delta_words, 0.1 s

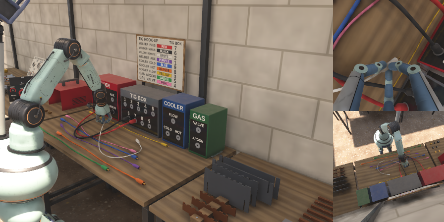R -397 714 1850, -4 91 42, 66 -29 69, 9, tips 0 -14 145, 7 4 143, -12 8 145. Base. Camera 782, 0 33 94, 100 -1 0

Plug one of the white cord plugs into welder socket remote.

R up 3 near 1 tipaway 0 close 5t500504499i502501502m504495498 B500500500
